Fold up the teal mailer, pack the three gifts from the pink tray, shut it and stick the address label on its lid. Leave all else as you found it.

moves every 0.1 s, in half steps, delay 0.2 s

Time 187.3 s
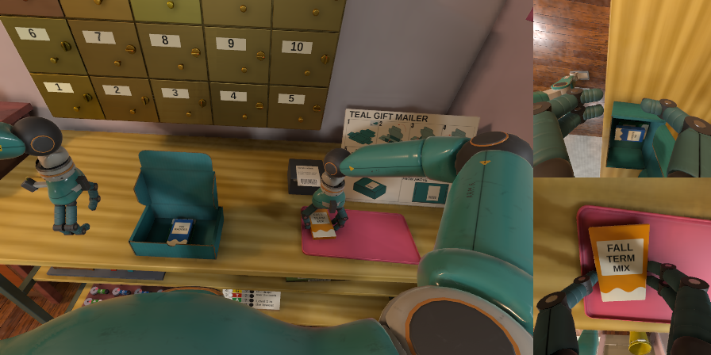C541 R547656378500600500600500508066t500458646i512541647m488541647e586556329 L397627356500600500495500600045t500532630i512469630m488469630e352546301

Rt500513498i500491499m500492499
hold
Rt500512498i500490499m500490499
R500498500
R500488500
R497476500
R490462494e501470496
R476454482503500500500e504464493
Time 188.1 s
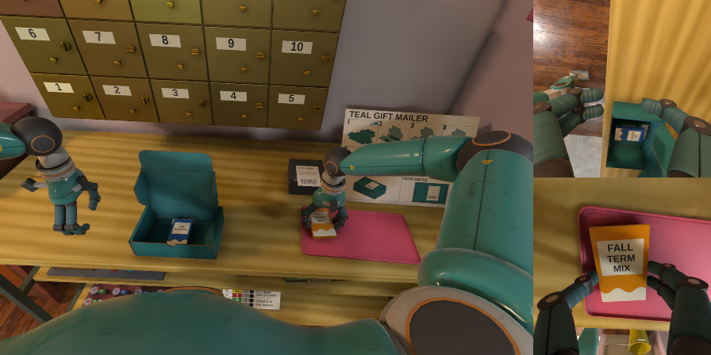C541 R547654378500600500600500508063t500460645i512540647m488540647e586556328 L397627356500600500495500600045t500532630i512469630m488469630e352546301

R443456462506502500500
R413464441506504500500
R398468434507504501500
R395472431507504501500
R397476430507504501500e455484528
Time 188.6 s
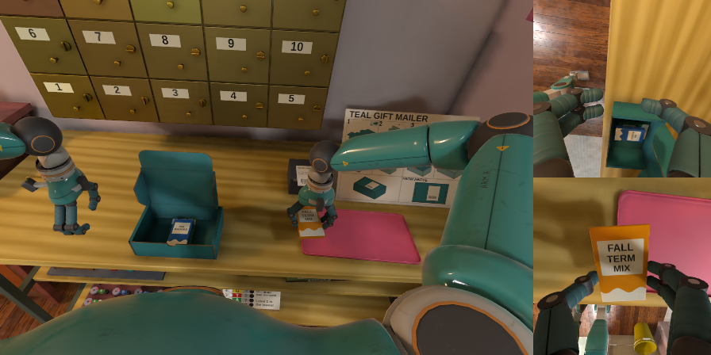C541 R532643368500600504600500506063t500460645i512540647m488540647e586548328 L397627356500600500495500600045t500532630i512469630m488469630e352545301

R397478430508504499500e442484534
R397480430508504499500e428490538
R393480435507504501500e416494539
R388480446507504501500e399494538
R385482456507506501500e386500534
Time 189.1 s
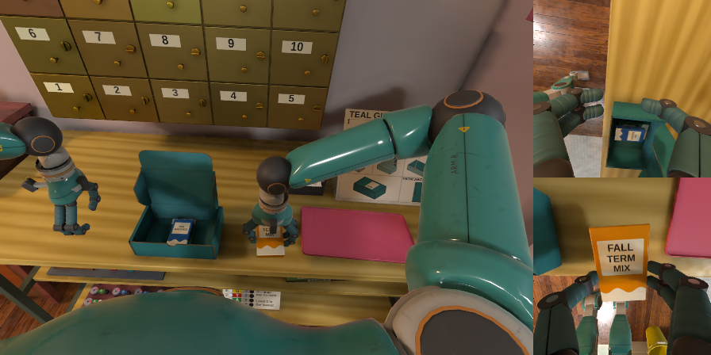C541 R504637349501599512600499503063t500460645i512540647m488540647e572544336 L397627356500600500495500600045t500532630i512469630m488469630e352546301

R379486478507506501500e380502526
R378492501507504501500
R380492526507502501500
R386500544506502502500
R394502562506502502500
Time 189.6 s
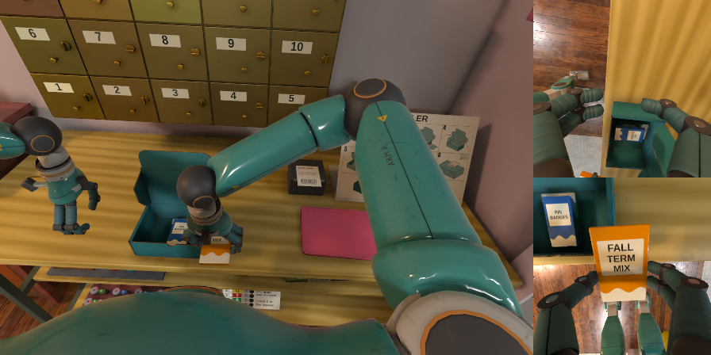C541 R471633343501598519600499499063t500460645i512540647m488540647e541544344 L397627356500600500495500600045t500532630i512469630m488469630e352545301

R405504571506502502500
R427504564504502501500
R450502549504502501500
R475500529
R494500510
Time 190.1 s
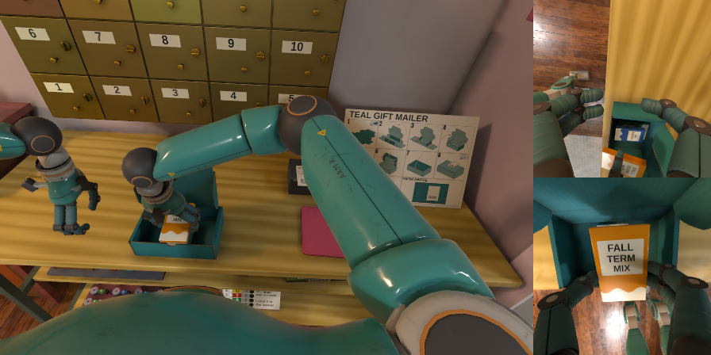C541 R446634360501597523600500496063t500460645i512540647m488540647e517551342 L397627356499600500495500600045t500532630i512469630m488469630e352545301

hold
hold
R501508508
R500518518
R502534520
